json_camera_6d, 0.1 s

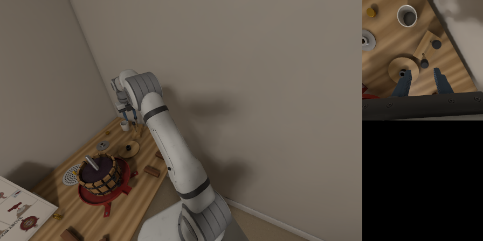R -316 -22 862, 1 74 68, 80 -41 44, 44. Base. Camera 765, 0 -73 -68
{"arm": {"position": [-0.316, -0.022, 0.862], "rotation": [-0.597, -0.541, 0.592, 0.802, -0.408, 0.437], "gripper": 0.044}, "base": [0.000, 0.000, 0.000]}

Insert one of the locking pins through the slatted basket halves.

{"arm": {"position": [-0.315, -0.017, 0.872], "rotation": [-0.594, -0.546, 0.591, 0.805, -0.408, 0.431], "gripper": 0.044}, "base": [0.000, 0.000, 0.000]}
